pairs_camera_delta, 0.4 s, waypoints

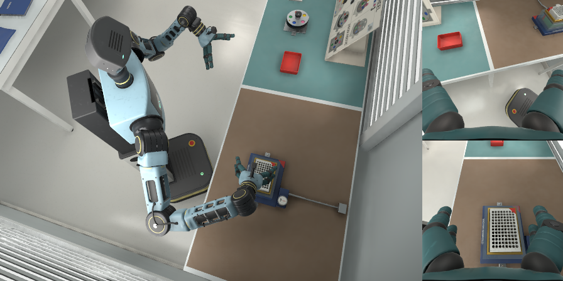R 173 104 1062, 31 -43 85, 95 23 -22, 112, tips 19 -74 127, 19 74 126, -19 74 127, -19 -74 127. L 52 -399 1244, 70 58 42, -52 81 -25, 112, tips 19 95 113, 19 -95 113, -19 -92 115, -19 93 114. Base. Camera 1218, -12 -36 -93

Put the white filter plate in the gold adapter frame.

R: position x=-39 y=-14 z=-24 rotation rx=+0.1 ry=-0.4 rz=-0.2 thumb thumb_x=+0 thumb_y=+0 thumb_z=+0 index index_x=+0 index_y=+0 index_z=+0 middle middle_x=+0 middle_y=+0 middle_z=+0 ring ring_x=+0 ring_y=+1 ring_z=+0 | L: position x=+0 y=+0 z=+0 thumb thumb_x=+0 thumb_y=+0 thumb_z=+0 index index_x=+0 index_y=+0 index_z=+0 middle middle_x=+0 middle_y=-1 middle_z=-1 ring ring_x=+0 ring_y=+1 ring_z=-1 | base forward=+0 left=+0 turn_left=+0.0
